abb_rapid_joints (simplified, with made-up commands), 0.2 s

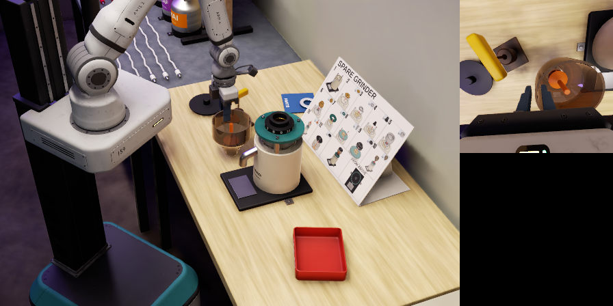R joints -60 36 132 0 12 4, 254 330 108, 0 1 -100, 82 -57 0, 19. Torso joints 574. Base. Camera 1201 -1017 1343, -43 63 -64, 82 57 0
MoveAbsJ [-59.5,36.0,131.8,-0.2,11.8,4.3], v10, fine, tool0;
g_MoveTo 19.4;
Set_torso [573.9];
Set_base [0.0,0.0,0.0];

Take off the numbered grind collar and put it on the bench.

MoveAbsJ [-59.5,36.0,131.8,-0.3,11.8,4.4], v10, fine, tool0;
g_MoveTo 22.2;
